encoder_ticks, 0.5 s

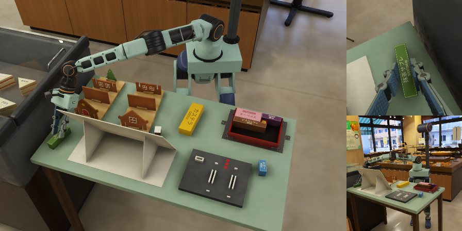R joints 44 73 -53 50 -96 -57 -64, 466 -686 52, 48 -30 -82, -53 -85 0, 26. Torso joints 289. Base. Camera 1454 -210 1180, -68 1 -73, 3 100 -1
2549,2880,1442,2611,956,1403,1316,26,289,0,0,2048

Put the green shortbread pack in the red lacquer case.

2544,2855,1432,2620,943,1384,1325,16,289,0,0,2048
